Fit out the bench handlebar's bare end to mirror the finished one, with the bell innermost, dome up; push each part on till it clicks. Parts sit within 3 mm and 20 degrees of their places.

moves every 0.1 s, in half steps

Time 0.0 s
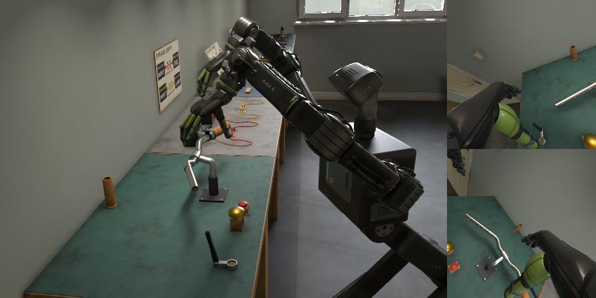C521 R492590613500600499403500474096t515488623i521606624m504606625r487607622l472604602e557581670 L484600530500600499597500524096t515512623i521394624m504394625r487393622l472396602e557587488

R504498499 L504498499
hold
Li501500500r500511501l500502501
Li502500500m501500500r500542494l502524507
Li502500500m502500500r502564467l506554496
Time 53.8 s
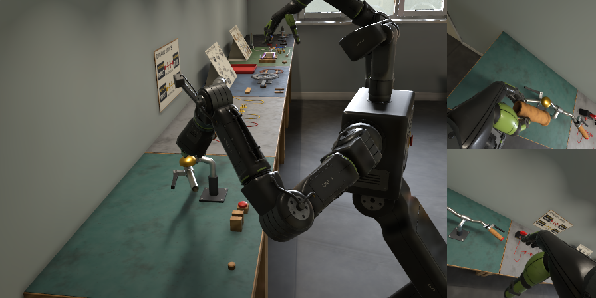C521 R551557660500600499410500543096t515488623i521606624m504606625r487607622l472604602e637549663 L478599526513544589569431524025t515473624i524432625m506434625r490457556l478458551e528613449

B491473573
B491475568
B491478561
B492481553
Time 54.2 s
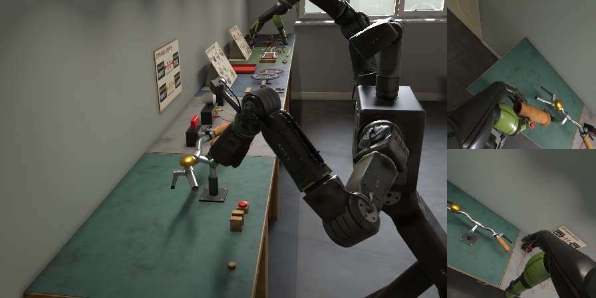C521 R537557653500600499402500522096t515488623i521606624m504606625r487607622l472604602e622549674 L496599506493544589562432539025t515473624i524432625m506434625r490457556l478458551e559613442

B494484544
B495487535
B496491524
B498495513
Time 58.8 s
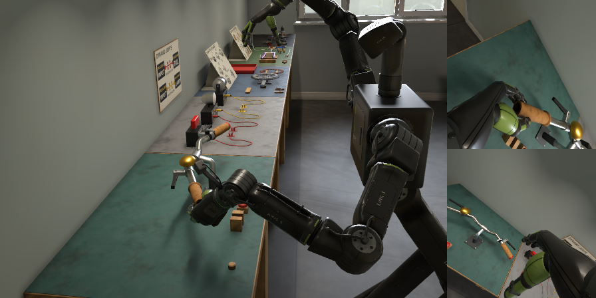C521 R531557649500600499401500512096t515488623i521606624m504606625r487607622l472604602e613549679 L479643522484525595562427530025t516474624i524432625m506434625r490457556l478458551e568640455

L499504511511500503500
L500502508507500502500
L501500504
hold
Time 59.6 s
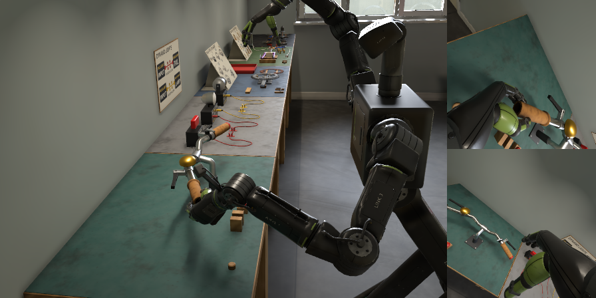C521 R531557649500600499401500512096t515488623i521606624m504606625r487607622l472604602e613549679 L477644529483520597563426526026t516474624i524432625m506434625r490457556l478458551e567643457

L491500561511498503500t502482495i498511497m500506498
L490502565520498505500t502483495
L490502565524496505500m500505498
L490502565521496507500t501484496i499510498
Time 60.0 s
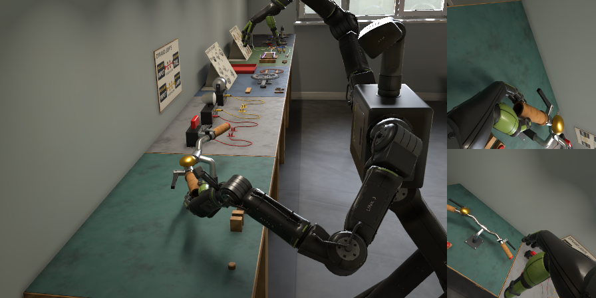C521 R531557649500600499401500512096t515488623i521606624m504606625r487607622l472604602e613549679 L474644542481505598565425516026t516475625i523433625m506435624r490457556l478458551e564649465

L488500568514498504500t501484496m500504499
L487500570i499509498
L489498570m500503500
L490498559
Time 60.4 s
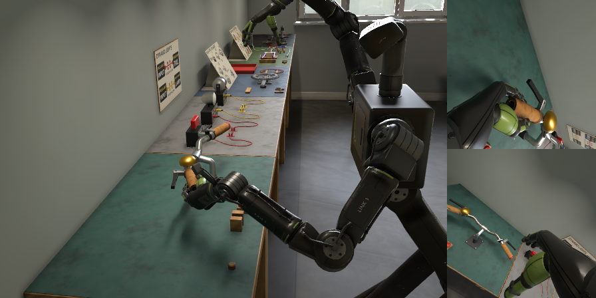C521 R532557649500600499401500512096t515488623i521606624m504606625r487607622l472604602e613549679 L472644554480500598566426514026t513475624i523433625m506435624r490457556l478458551e559653474

L492498544t504485497
L494498535t505485497m500503499
L495498533
L497498532i499508498
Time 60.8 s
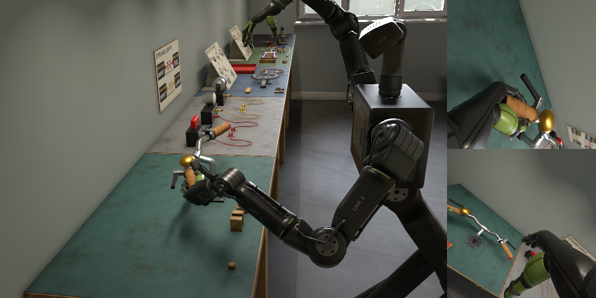C521 R532557649500600499401500512096t515488623i521606624m504606625r487607622l472604602e613549679 L471644560480501598565426514026t513475625i523434625m506435625r490457556l478458551e556654479

L496498537t503484497i500507499m500504499
hold
hold
L497496532
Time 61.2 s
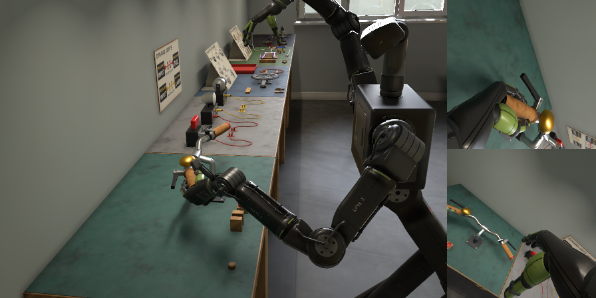C521 R532557648500600500401500512096t515488623i521606624m504606625r487607622l472604602e613549679 L471644560479501598565426515026t513476625i524434626m506436624r490457556l478458551e556654480

hold
L498496530
L500498521
L501498510e502496491
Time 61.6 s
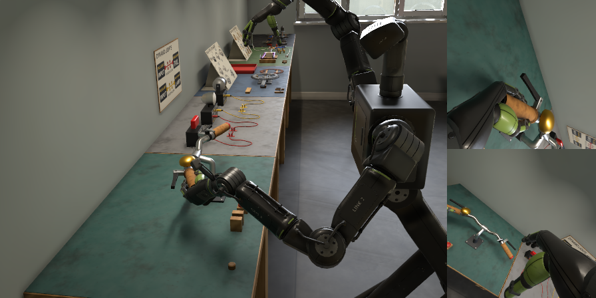C521 R532557649500600499401500512096t515488623i521606624m504606625r487607622l472604602e613549679 L471644560479501598565426515026t513476625i524434626m506436624r490457556l478458551e556654480

L504496499
L505496490
L504498491
hold
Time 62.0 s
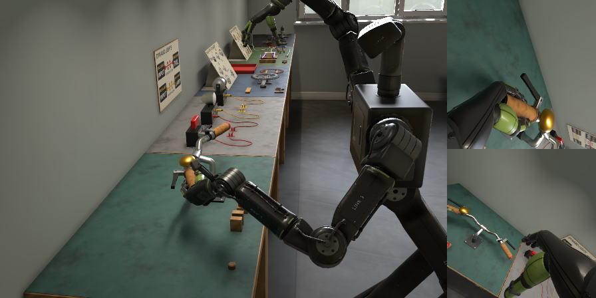C521 R531557650500600499401500512096t515488623i521606624m504606625r487607622l472604602e613549679 L471644560481501598566426513026t514475625i524433626m506435625r490457556l478458551e557654477

hold
Lt502489497i499506498m500504498
L502498493t500497499i500502499m500501499
L502498491t500501500i500499500m500499500
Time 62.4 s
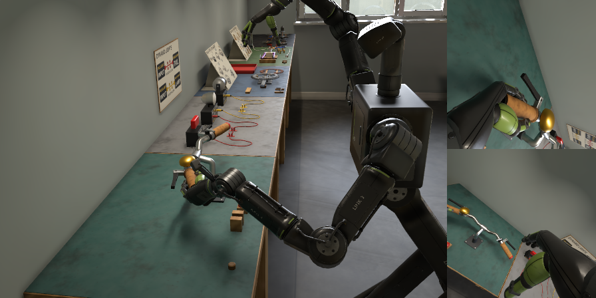C521 R531557650500600499401500512096t515488623i521606624m504606625r487607622l472604602e613549679 L471644560481501598566426513027t514475625i524432626m506435625r490457556l478458551e557654477

Lt500503500i500497500m500497500
Lt500505500i500495500m500495500
L503498495t501509499i499491499m500489500r500502504l501502503
Lt501506499m500492500r500501504l500501503
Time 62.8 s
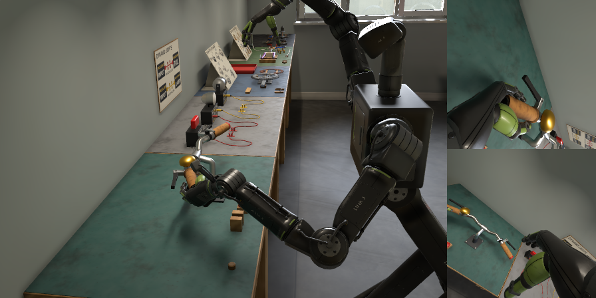C521 R532557649500600499401500512096t515488623i521606624m504606625r487607622l472604602e613549679 L471644558480500598566426514038t514481625i524427626m506429625r490458557l478458552e557653476

Lt501503500i499496500r500502507l500501504
Ll500501502
Lt501499500i500501500r500500504l501502504
L503498495r500500502
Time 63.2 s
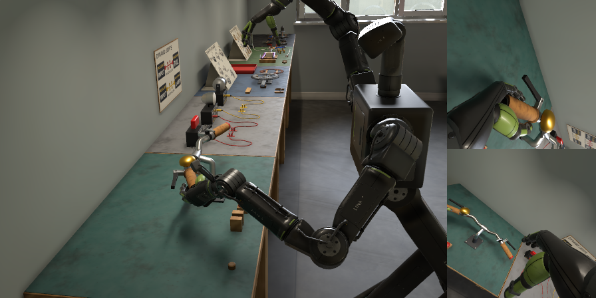C521 R531557650500600499401500512096t515488623i521606624m504606625r487607622l472604602e613549679 L471644558480501598565426514045t515483624i523423625m506424625r490459564l478461557e557653476

L505498482r500500502l501501503
L508496464r500500502
L512496447l500500502
L514496433r500500501
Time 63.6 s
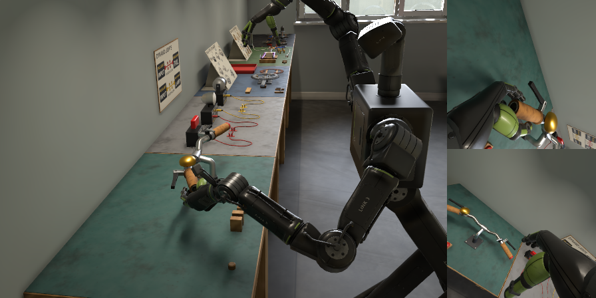C521 R531557650500600499401500512096t515488623i521606624m504606625r487607622l472604602e613549679 L473644550480501598565426514044t515483624i523424625m506424625r490459566l479461559e560653472

L515496429
L517496430501502502500
L526496440495506506500
L541494455489512512500
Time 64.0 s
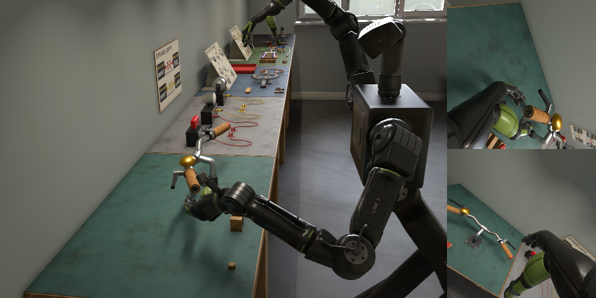C521 R531557649500600499401500512096t515488623i521606624m504606625r487607622l472604602e613549679 L477644536483503598568428514044t515483624i523424625m506424625r490460566l478461560e567650463

L560492476480522518500
L573490493474530524500
L569492509470534527500
L559498518469536530500
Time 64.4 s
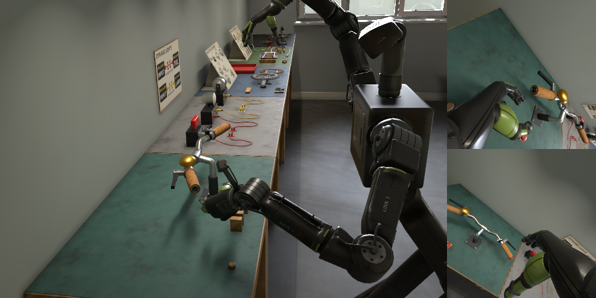C521 R532557649500600499401500512096t515488623i521606624m504606625r487607622l472604602e613549679 L492643535502521598582444510044t515483624i523424625m506424625r490460566l478461560e574646455

L546506530467538530500
L535510542465540531500
L526514553464540533500
L519516559464540533500
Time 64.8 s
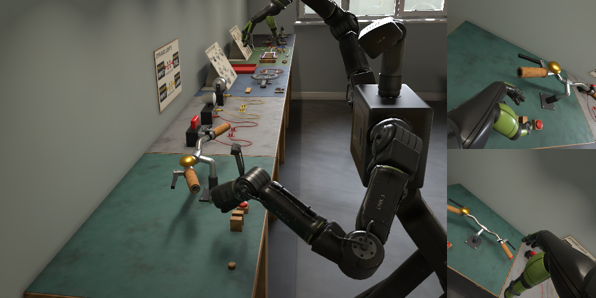C521 R531557649500600499401500512096t515488623i521606624m504606625r487607622l472604602e613549679 L500648544521548585594466496044t515483624i523424625m506424625r490460566l478461560e570645456

L517516558464540533500
L516518556466538533500
L516518556467536530500
L517518558467536530500
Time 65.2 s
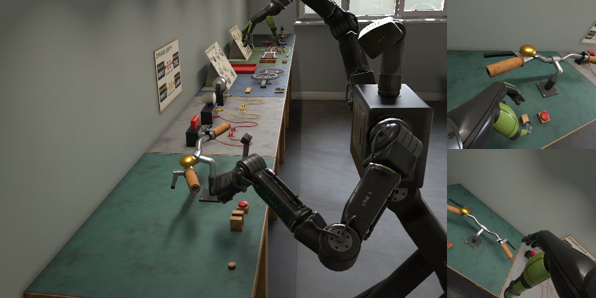C521 R531557649500600499401500512096t515488623i521606624m504606625r487607622l472604602e613549679 L503652554528570565596483477044t515483624i523424625m506424625r490460566l478461560e560645464

L517518558465536531500
L517518558465536531500
L519518557467536530500
L519520557467538530500
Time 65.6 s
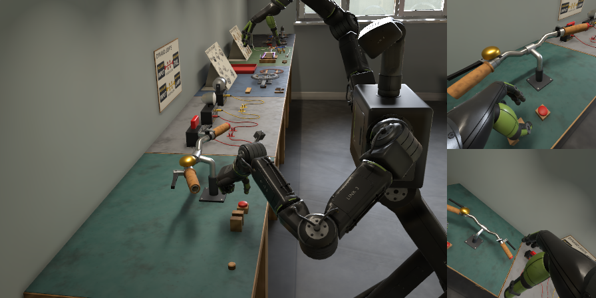C521 R531557650500600499401500512096t515488623i521606624m504606625r487607622l472604602e613549679 L506658567522591534587497451044t515483624i523424625m506424625r490460566l478461560e550643475

L519520557468538532500
L520520555468536532500
L519518553468532528500
L517516545474528524500
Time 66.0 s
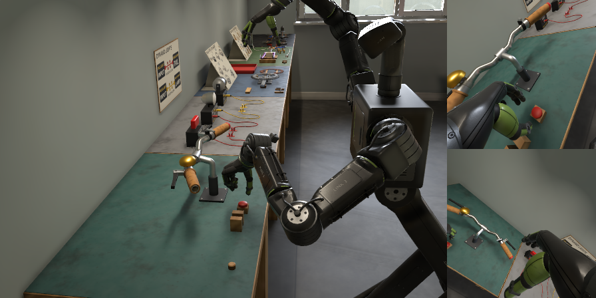C521 R531557650500600499401500512096t515488623i521606624m504606625r487607622l472604602e613549679 L509663578506600507572500430044t515483624i523424625m506424625r490460566l478461560e543641486

L513510530482520518500
L508506514490512509500
hold
hold
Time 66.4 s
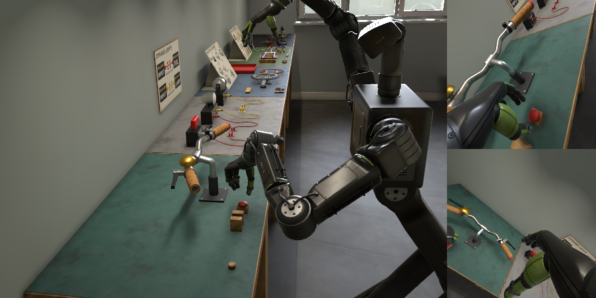C521 R531557650500600499401500512096t515488623i521606624m504606625r487607622l472604602e613549679 L510665581500600500566500425044t515483624i523424625m506424625r490460566l478461560e540641491

L501498498501500502500
hold
L502498499
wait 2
L501498496
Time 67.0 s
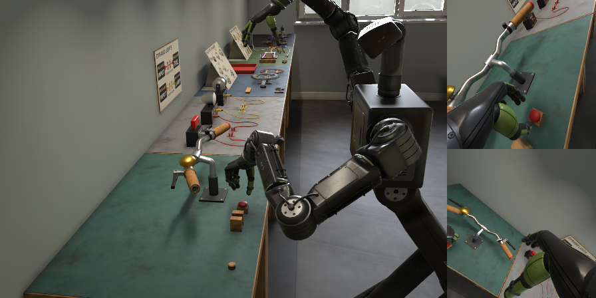C521 R531557650500600499401500512096t515488623i521606624m504606625r487607622l472604602e613549679 L510665581500600500566500425044t515483624i523424625m506424625r490460566l478461560e540641491

hold
L501500496
hold
hold
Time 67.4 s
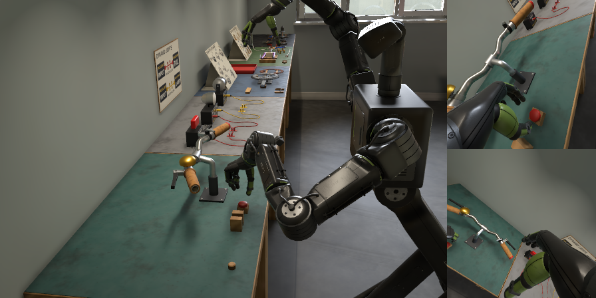C521 R531557650500600499401500512096t515488623i521606624m504606625r487607622l472604602e613549679 L510665581500600500566500425044t515483624i523424625m506424625r490460566l478461560e540641491

hold
L504520499
L504544499
L503552497
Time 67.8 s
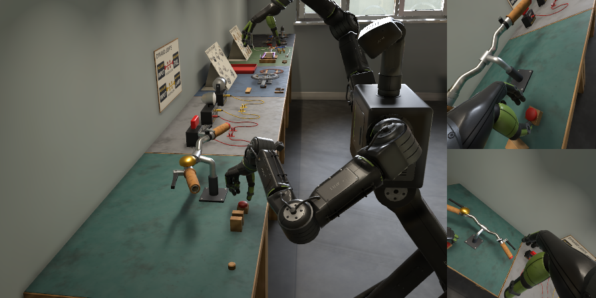C521 R531557650500600499401500512096t515488623i521606624m504606625r487607622l472604602e613549679 L510670581500600500566500425044t515483624i523424625m506424625r490460566l478461560e542643491

L501546498
L501536498
L501526498
L501512498
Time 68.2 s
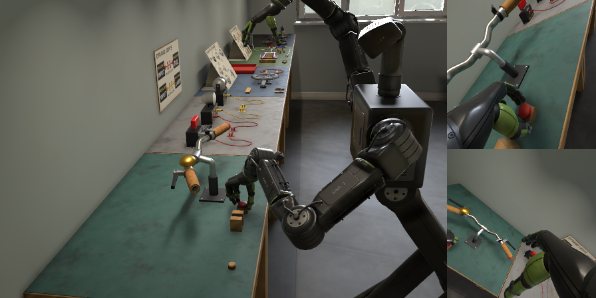C521 R531557650500600499401500512096t515488623i521606624m504606625r487607622l472604602e613549679 L510678581500600500566500425044t515483624i524424625m506424625r490460566l478461560e544647490

L502502499500500500500
hold
hold
Li500505500m500505500
hold
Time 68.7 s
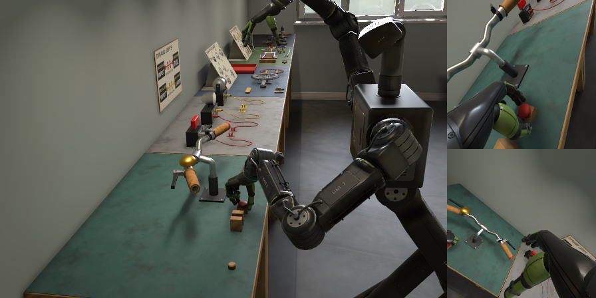C521 R531557650500600499401500512096t515488623i521606624m504606625r487607622l472604602e613549679 L510678581500600500566500425043t515483624i524425625m506426625r490460566l478461560e544647490

Li500499500
Lm500505500
hold
Lm500504500
Lt500496500i500502500m500501500
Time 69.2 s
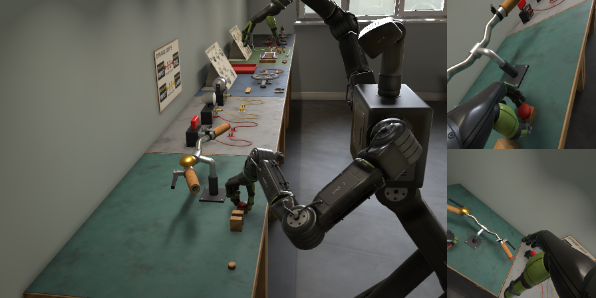C521 R531557650500600499401500512096t515488623i521606624m504606625r487607622l472604602e613549679 L510678581500600500566500425041t515484624i524423625m506431625r490460566l478461560e544647490

Lt500492499i500504500m500502499r500500498l501500498
L501490498t500491499m500503499r500500497
L501478498i500503500m500504499l501500497e491484498
L501462496502500499500t500494499i500503499r500500497
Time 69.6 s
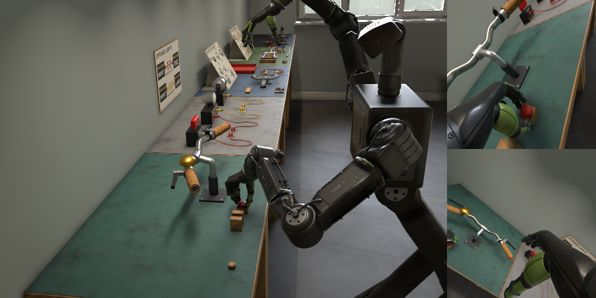C521 R531557650500600499401500512096t515488623i521606624m504606625r487607622l472604602e613549679 L510677581500600500566500425031t515476623i524427625m506434625r490460564l479461558e544646490

L499450490506498498500t500495499i500504499m500504499l500499498
L495448474516494497500t500494499i499505499m500504499r500499498
L491460463524490495500t500500501i500503501m500503501r500500504l500500503
L494482473t500501502i500502501
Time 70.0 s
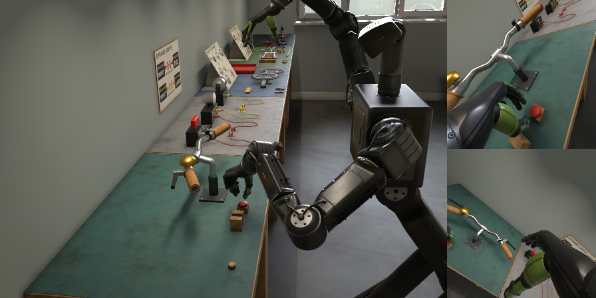C521 R531557650500600499401500512096t515488623i521606624m504606625r487607622l472604602e613549679 L509667577502599510569506428021t515471623i523432625m506438624r490459563l479460556e545643484

L499496490506498498500t500501502i501502501m500502502
Lt500497500i500505500m500504500
Lt500495500i500505500m500505500
L502498499t500495500i500505500m500506500
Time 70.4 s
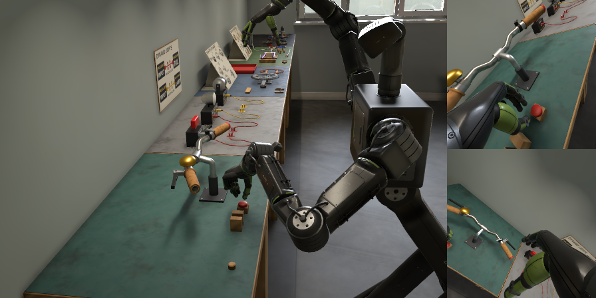C521 R531557650500600499401500512096t515488623i521606624m504606625r487607622l472604602e613549679 L509667576502599512570507429015t515469624i524436625m506442625r490460566l479461559e546643482

Lt500496500i500505500m500505500
Lt500496500i500505500m500505500
Lt500496500i500506500m500505500
Lt500496500i500505500m500503500
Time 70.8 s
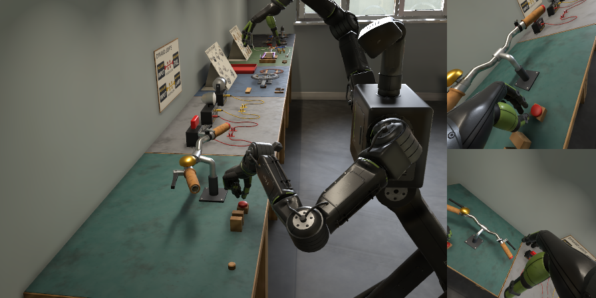C521 R531557650500600499401500512096t515488623i521606624m504606625r487607622l472604602e613549679 L509667576502599512570507429004t515465624i524443626m506449626r490460566l479461559e546643482

Lt500495500i500506500
L502498499500496500500t500508500i500491500m500485500
L503496503498488501500t500520500i500479500m500478500
L506494507496480499500
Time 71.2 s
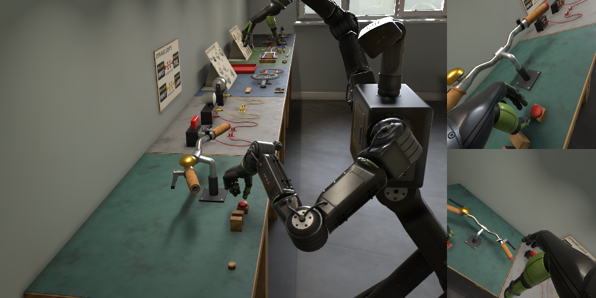C521 R531557650500600499401500512096t515488623i521606624m504606625r487607622l472604602e613549679 L509666576502599512574507433028t515475625i524432626m507433626r490460566l479461559e545644483

L507492508494478500500m500486500
L505494509494478500500
L504494507494476500500
L504494507494476500500
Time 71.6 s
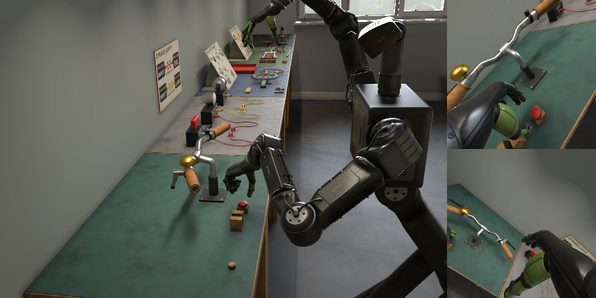C521 R531557650500600499401500512096t515488623i521606624m504606625r487607622l472604602e613549679 L509665578501600507584503447044t515483624i524424626m507423626r490460566l479461559e543644489

L504494507494478502500
L504494507494478500500
L506494507494478500500
L506494507494478500500
